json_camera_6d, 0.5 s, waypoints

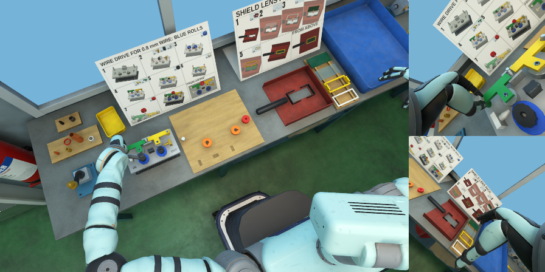R 544 -128 693, 0 31 95, -42 -87 28, 81, tips 13 -10 103, 18 89 104, 3 89 105. L -292 44 891, 0 31 95, 42 86 -28, 2, tips 11 -28 104, 14 -46 105, 6 -38 53. Base. Camera 966, 0 -31 -95
{"right": {"position": [0.544, -0.128, 0.693], "rotation": [-0.909, 0.396, -0.129, -0.417, -0.866, 0.276], "gripper": 0.081, "thumb": [0.013, -0.010, 0.103], "index": [0.018, 0.089, 0.104], "middle": [0.003, 0.089, 0.105]}, "left": {"position": [-0.292, 0.044, 0.891], "rotation": [0.909, -0.395, 0.128, 0.416, 0.864, -0.283], "gripper": 0.002, "thumb": [0.011, -0.028, 0.104], "index": [0.014, -0.046, 0.105], "middle": [0.006, -0.038, 0.053]}, "base": [0.000, 0.000, 0.000]}

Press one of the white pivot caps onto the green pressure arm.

{"right": {"position": [0.542, -0.128, 0.692], "rotation": [-0.909, 0.397, -0.129, -0.417, -0.866, 0.276], "gripper": 0.081, "thumb": [0.013, -0.010, 0.103], "index": [0.018, 0.089, 0.104], "middle": [0.003, 0.089, 0.105]}, "left": {"position": [-0.294, 0.045, 0.892], "rotation": [0.908, -0.398, 0.128, 0.418, 0.863, -0.284], "gripper": 0.000, "thumb": [0.016, -0.049, 0.096], "index": [0.017, -0.027, 0.096], "middle": [0.006, -0.038, 0.053]}, "base": [0.000, 0.000, 0.000]}
